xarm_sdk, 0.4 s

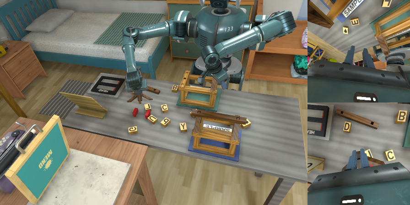R 439 -355 142, -45 -21 -87, -42 91 0, 11. L 404 92 264, -26 28 -92, -73 -68 0, 25. Base. Camera 1253 183 1001, -62 -35 -70, -38 92 -12
right.set_servo_cartesian([438.9, -354.7, 142.0, -179.7, -29.8, -155.3])
right.set_gripper_position(88)
left.set_servo_cartesian([404.4, 92.1, 263.8, -179.8, 22.4, -46.7])
left.set_gripper_position(196)
base.move(0.0, 0.0, 0.0)

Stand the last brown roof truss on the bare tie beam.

right.set_servo_cartesian([384.8, -291.5, 180.6, -180.2, -41.7, -177.7])
right.set_gripper_position(0)
left.set_servo_cartesian([404.4, 92.1, 263.9, -179.7, 22.4, -46.8])
base.move(-0.1, 0.0, 0.0)
